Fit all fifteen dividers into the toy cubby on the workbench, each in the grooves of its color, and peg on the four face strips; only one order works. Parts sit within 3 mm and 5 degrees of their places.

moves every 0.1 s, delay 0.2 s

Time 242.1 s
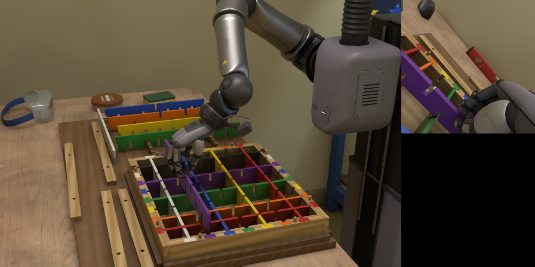C523 R489635505491599495404490475001t512533604i520546605m505546604r492529553e519559580

hold
hold
R502502500
R502504500
R503507501
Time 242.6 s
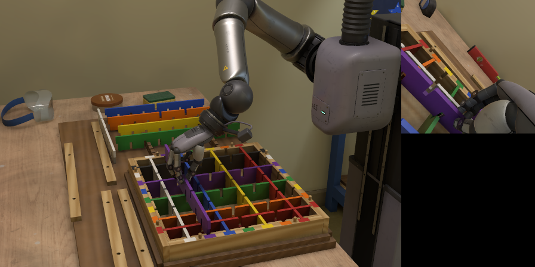C523 R489637505490599495404489475001t512533604i520546605m505546604r492529553e519559580

R502507501
R501507500
R500505498
R499503498
R499503498
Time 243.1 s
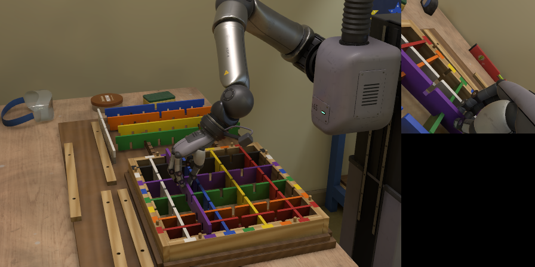C523 R489639505490599495404489475001t512533604i520546605m505546604r492529553e518560579

R498503498
R498503499
R499503500501500500500
R500503501
R501500501
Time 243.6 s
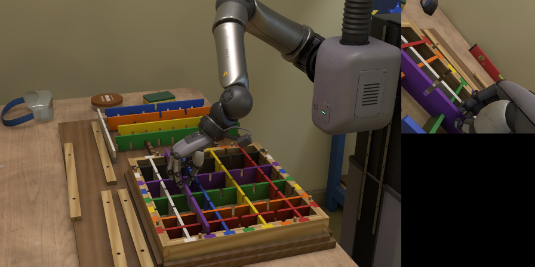C523 R489640505490599495404489475001t512533604i520546605m505547605r492529553e518561578

R502499501
R502499501
Re498502501
hold
hold
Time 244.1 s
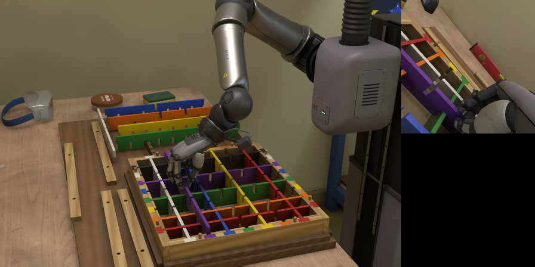C523 R489641505490599496404489475001t512533604i520546605m505547605r492529553e518561578

hold
hold
R501501500
R501504499
R501506499
R500507499
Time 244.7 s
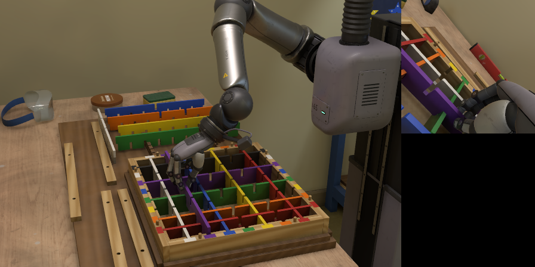C523 R489641505490599496404489475001t512533604i520546605m505547605r492529553e518562578

R500506500
R500505500499500500500
R501504500
R501503500
R501502500
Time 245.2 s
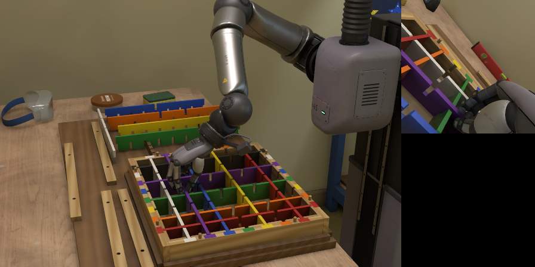C523 R489644504490599495404489475001t512533604i520546605m505547605r492529553e517563577

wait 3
Rt502514494i498493497m500494497
Rt501505498i499498499m500498499
Rt500499500i500501500m500501500
Rt500498500i500502500m500502500
Rt500497500i500503500m500503500
Rt500497500i500503500m500503500
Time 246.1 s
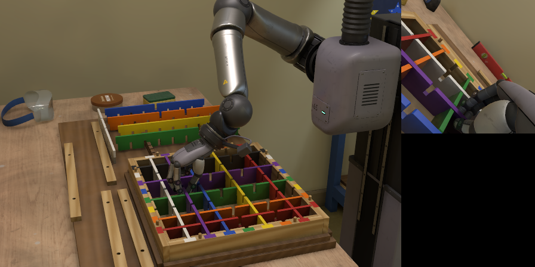C523 R489644505490599495404489475004t512531604i520547605m505548605r492529553e517563577

hold
Ri500502500r500502501
Rr500503502
Rt501499500r500503502
R501497500r500502502
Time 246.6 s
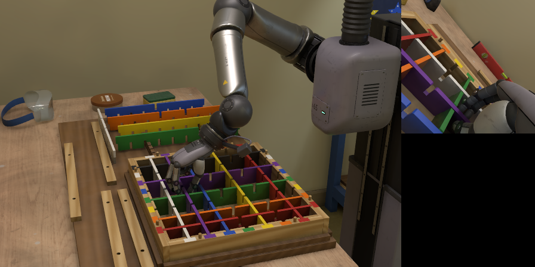C523 R489645505490599495404489475010t512528604i520551605m505551605r492530553e517563577

R500487501r500502501
R499476503
R490471515
R481472530e496486536
R470481546501499499500e492490549
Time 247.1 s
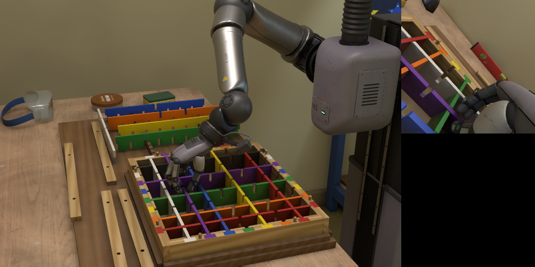C523 R489640505490599495404489475011t513527604i520551605m505551605r492534555e518560580

R464490557e491495555
R460497561e493498557
R460499563e495501556
R460499562501499500500e498504555
R460500563e501506553
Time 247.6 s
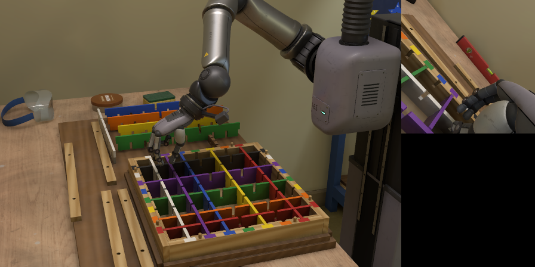C523 R475634526491599495404490474011t513527604i520551605m505551605r492534555e515558603

R460500563e503509550
R460499563501500499500e505510547
R460499562e506512543
R459499562501499500500e506513539
R459500562501499500500e506514535
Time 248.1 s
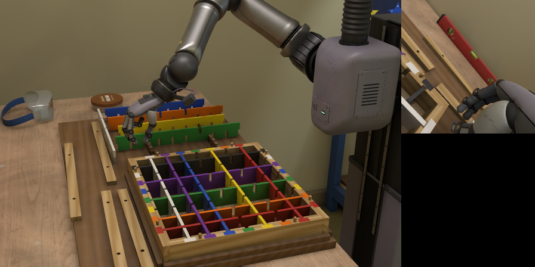C523 R458634553492600496404491473011t513527604i520551605m505551605r492534555e517561624

R460500562501499500500e506516531
R462501560e504518526
R464504555501499500500e502519521
R473509542e499516513
R482515527e497513506
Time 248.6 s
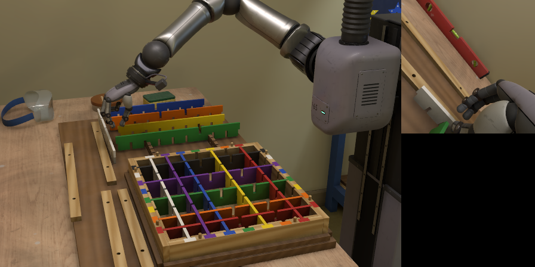C523 R441634580493600497404492472011t513527604i520551605m505551605r492534555e519568637

R492512513e497509502
R497507505e498505501
Re499503501
hold
hold
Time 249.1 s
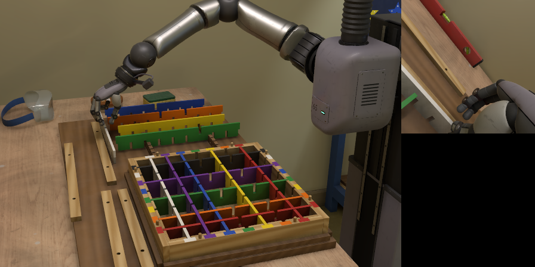C523 R435639590493600497405492471011t513527604i520551605m505551605r492534555e518572639

hold
hold
hold
R502498497
hold
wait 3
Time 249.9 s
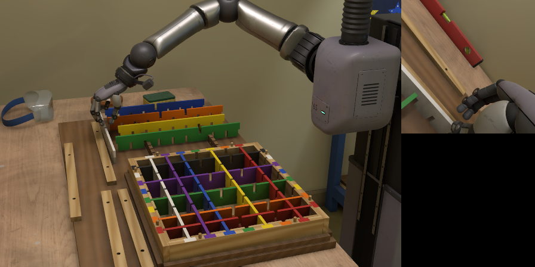C523 R435639589492600497405492471011t513527604i520551605m505551605r492534555e518572638

R500508499
R499515499
R499520499
R500517500
R501511500
hold
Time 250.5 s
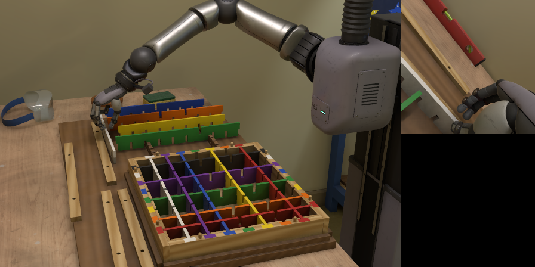C523 R434644589493600497405492471011t513527604i520551605m505551605r492534555e516573637

R501501499
hold
hold
hold
Rt500504500i500495500m500496500
hold
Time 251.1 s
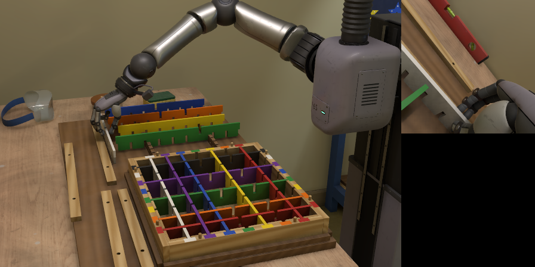C523 R434646589493600497405492471011t513527604i520551605m505551605r492534555e516574637

Ri500494500m500496501
Rt500503500i500494499m500496500
Rt500499500i500499500m500495500
Rt500502499i500498499m500499499
Rt501507498i499497499m500498499r500500499
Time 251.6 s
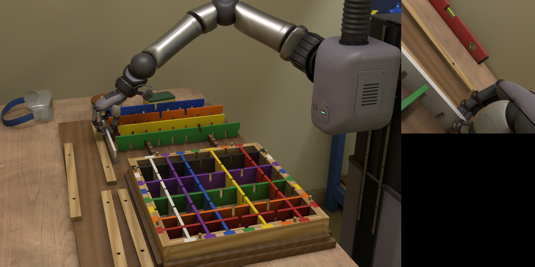C523 R434646589492600497405492471004t513529605i520545606m505546606r492534555e516574637

Rt501512496i499495498m499497498r500500497
Rt501512496i499494498m499496498
Rm499495497
Rr500500498
Ri498494498r500500498
Rr500500498
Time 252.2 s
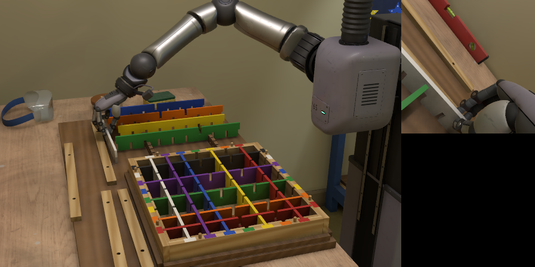C523 R434646589493600497405492471002t513531604i521545605m505546605r492534552e516574637

hold
R501497499r500500498
R501491499
R501482499
R501473499m500496498r500501499
R501467499
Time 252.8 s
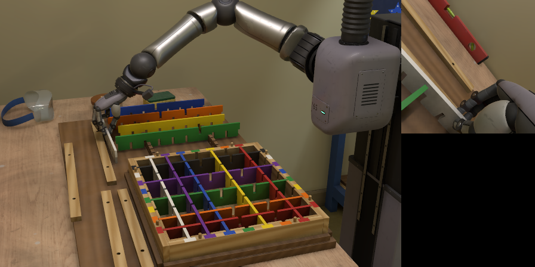C523 R434645589493600497405492471002t512531604i520545606m505546605r492534549e517573637

R502469499
R501474500i499493497r500501499
R501484500
hold
hold
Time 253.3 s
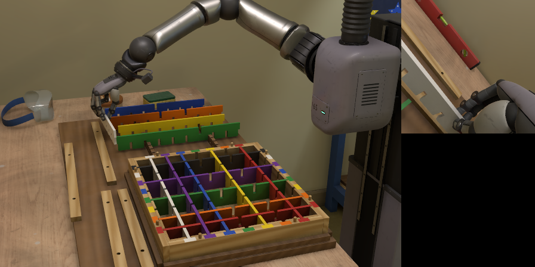C523 R434633589492600497405492471002t512531604i520545605m505546605r492535548e519569638

hold
Rt502513496m500495498
Rt502518493i497491496m500492496
Rt503519492i497490496
hold
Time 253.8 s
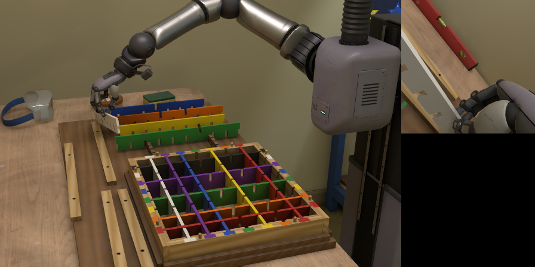C523 R434632589493600497405492471001t512532604i521544605m505546605r492536547e519569638

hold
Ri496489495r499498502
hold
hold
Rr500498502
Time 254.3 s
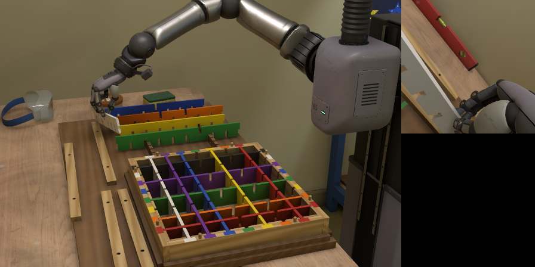C523 R434632589492600497405492471000t512532604i519545605m505546605r491534549e519569638

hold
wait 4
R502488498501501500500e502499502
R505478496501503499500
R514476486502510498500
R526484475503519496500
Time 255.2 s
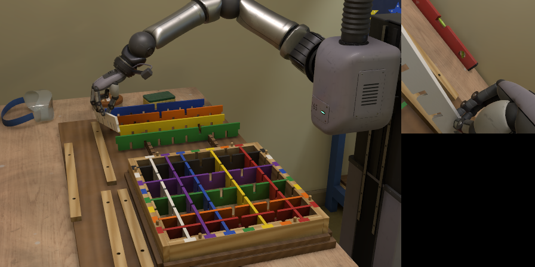C523 R435629589493600498404493472000t512532604i519545605m505545604r491532551e520569639

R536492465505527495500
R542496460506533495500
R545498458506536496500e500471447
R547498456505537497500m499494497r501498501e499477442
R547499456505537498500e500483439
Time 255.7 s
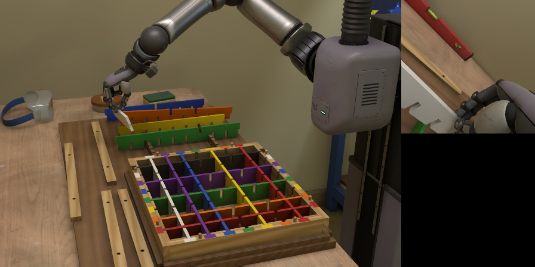C523 R449625576500600506400500509000t511537602i518541604m505543604r491532551e520556624

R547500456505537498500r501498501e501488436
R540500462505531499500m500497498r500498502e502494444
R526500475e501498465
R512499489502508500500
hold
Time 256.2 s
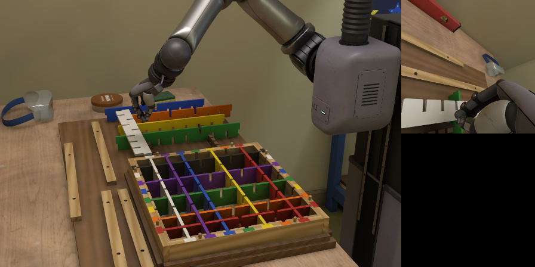C523 R466625559506599511416499554000t511538602i518541604m505544604r492529553e521551600

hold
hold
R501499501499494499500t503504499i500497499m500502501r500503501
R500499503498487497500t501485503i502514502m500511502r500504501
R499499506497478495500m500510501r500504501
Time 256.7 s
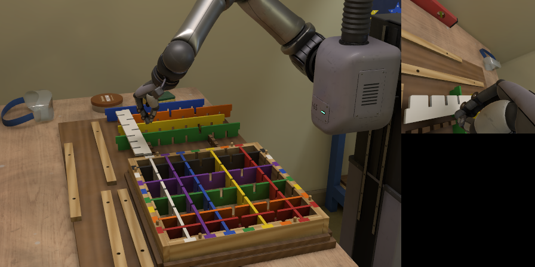C523 R467625558507599511416500554000t511538602i519541604m505545604r492529554e521551600

R498499509496471493500i501511501r500503502
R498500509496466491500t500495501e498507543
R498500510497464491500r500501501e497512544
R498500509498463490500
R498500509499463490500
